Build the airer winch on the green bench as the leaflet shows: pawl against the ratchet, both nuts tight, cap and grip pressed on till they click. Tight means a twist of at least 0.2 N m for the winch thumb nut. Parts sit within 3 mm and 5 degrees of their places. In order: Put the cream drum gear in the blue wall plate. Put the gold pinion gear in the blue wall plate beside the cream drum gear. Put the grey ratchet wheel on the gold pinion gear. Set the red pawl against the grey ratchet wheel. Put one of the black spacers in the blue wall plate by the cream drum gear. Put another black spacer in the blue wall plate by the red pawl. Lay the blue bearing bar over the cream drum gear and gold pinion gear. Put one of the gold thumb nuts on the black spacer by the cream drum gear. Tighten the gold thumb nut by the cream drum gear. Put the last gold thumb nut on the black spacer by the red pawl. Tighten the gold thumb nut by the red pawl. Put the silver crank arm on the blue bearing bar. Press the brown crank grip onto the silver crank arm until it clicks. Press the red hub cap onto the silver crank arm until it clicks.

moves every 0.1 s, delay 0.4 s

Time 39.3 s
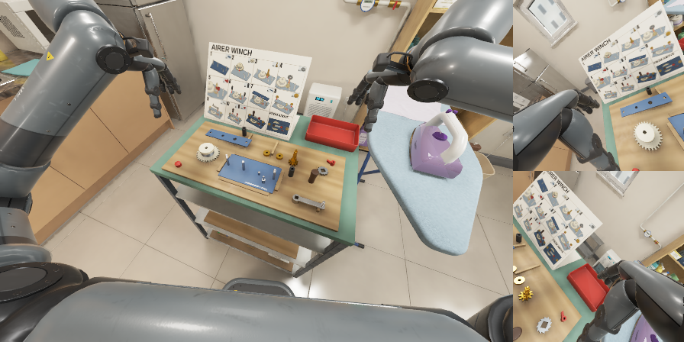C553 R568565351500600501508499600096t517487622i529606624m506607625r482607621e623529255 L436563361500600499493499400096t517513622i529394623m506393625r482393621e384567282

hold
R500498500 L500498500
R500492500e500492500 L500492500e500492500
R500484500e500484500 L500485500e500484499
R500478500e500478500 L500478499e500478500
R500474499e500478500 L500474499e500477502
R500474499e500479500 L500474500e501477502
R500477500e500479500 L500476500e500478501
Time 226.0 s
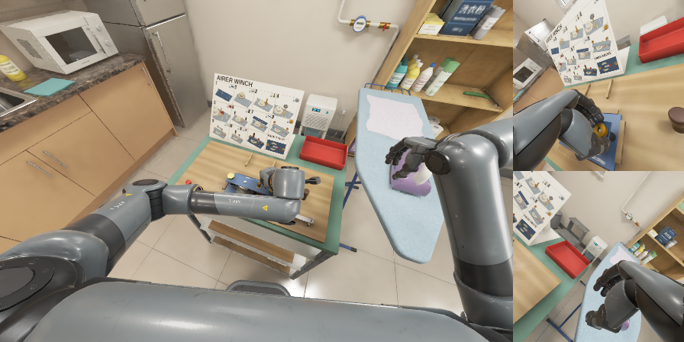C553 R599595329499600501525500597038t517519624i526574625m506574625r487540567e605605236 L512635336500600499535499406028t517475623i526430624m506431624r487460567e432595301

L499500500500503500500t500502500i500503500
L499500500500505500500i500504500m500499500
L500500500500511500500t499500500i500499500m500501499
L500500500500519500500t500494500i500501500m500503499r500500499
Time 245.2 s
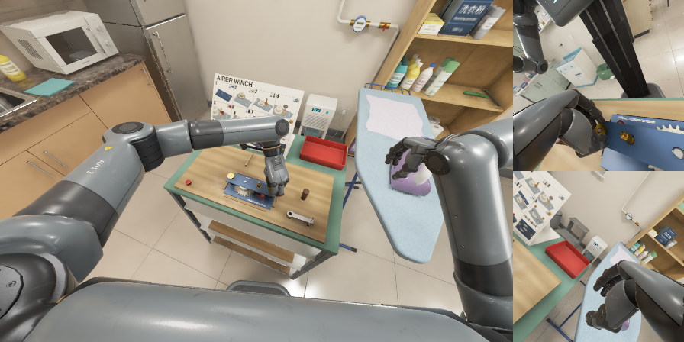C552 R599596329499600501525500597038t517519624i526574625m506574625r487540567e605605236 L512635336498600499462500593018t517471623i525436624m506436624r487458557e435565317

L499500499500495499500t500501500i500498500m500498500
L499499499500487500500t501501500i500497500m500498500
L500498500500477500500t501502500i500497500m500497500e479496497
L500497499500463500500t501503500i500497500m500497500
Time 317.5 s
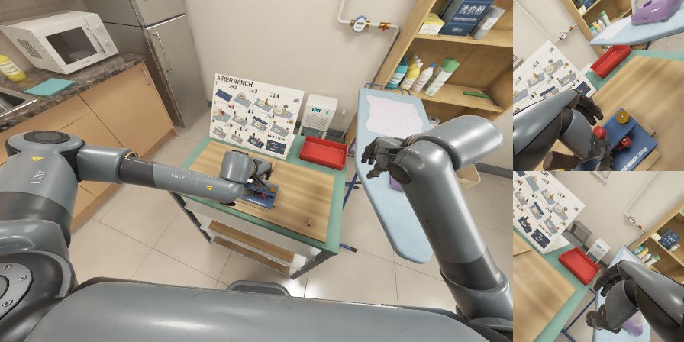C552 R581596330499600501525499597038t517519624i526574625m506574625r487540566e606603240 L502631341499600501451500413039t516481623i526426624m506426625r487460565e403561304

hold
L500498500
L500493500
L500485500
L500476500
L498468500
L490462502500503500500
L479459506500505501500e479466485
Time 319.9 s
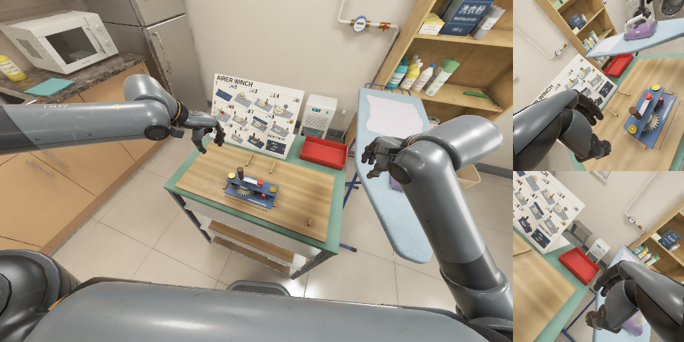C553 R581596330499600501525499597038t517519624i526574625m506574625r487540566e606604240 L461596352499600500430500428038t516481624i526426625m506426625r487460567e380531274

hold
hold
hold
hold
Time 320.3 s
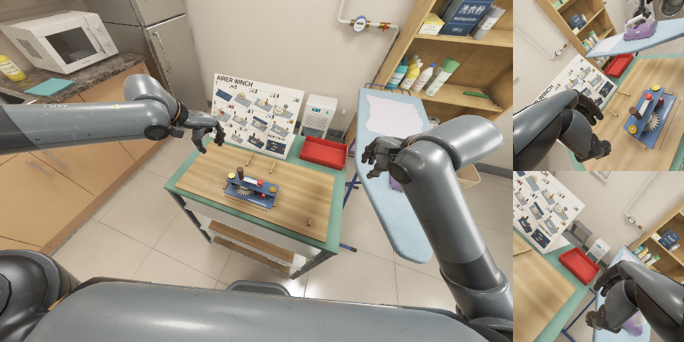C552 R581596330499600501525499597038t517519624i526574625m506574625r487540566e606603240 L461596352499600500430499428038t516481624i526426625m506426625r487460567e380531274

hold
hold
hold
hold
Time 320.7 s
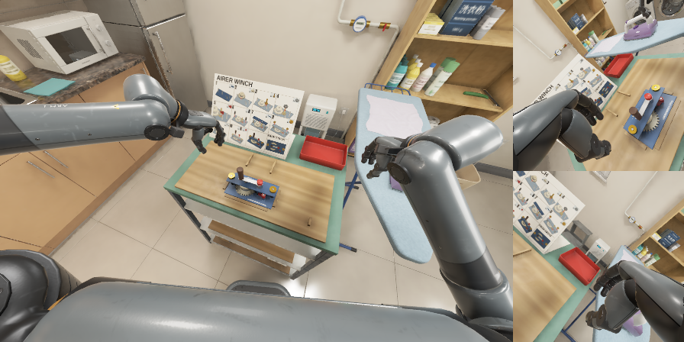C552 R581596330499600501525499597038t517519624i526574625m506574625r487540566e606603240 L461596352499600500430499428038t516481624i526426625m506426625r487460567e380531274

done
